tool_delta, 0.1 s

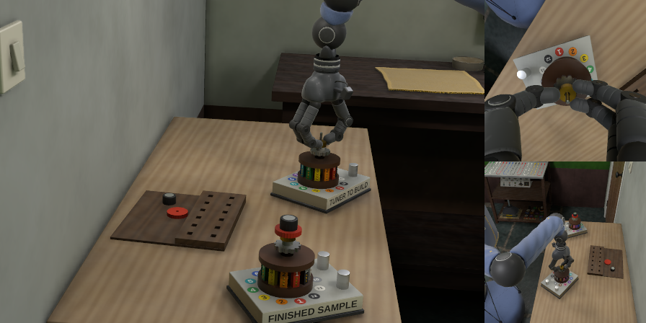R 206 588 1793, 0 100 0, -86 0 -52, 16, tips 0 -19 158, 15 20 160, -15 18 160. Base. Camera 718, 1 33 94, 100 -4 0

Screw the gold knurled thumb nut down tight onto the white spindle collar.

R500499501500499541485t500506497i500492496m500493497 B500500500
